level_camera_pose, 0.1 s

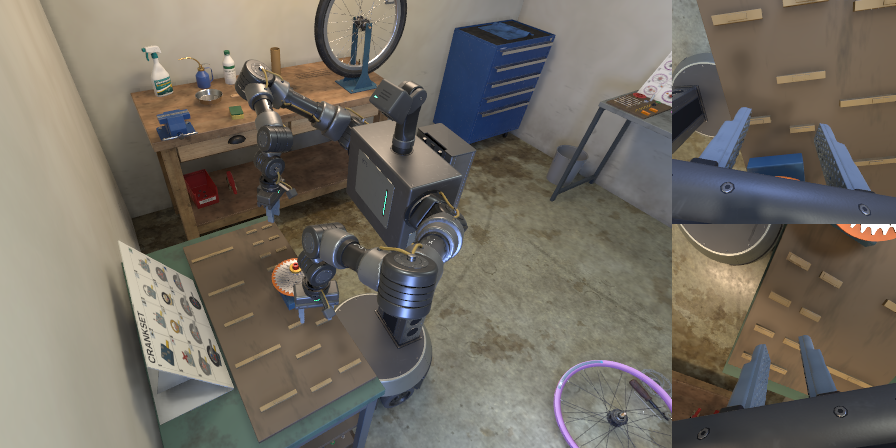R -172 875 980, 0 100 0, -35 0 -94, 30. L -16 899 603, 0 100 0, -99 0 -17, 63. Base. Camera 1905, 3 68 73, 100 -4 0
R457719495500600500465500406030 L496725401500600500401500483063 B500500500

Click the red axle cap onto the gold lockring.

done
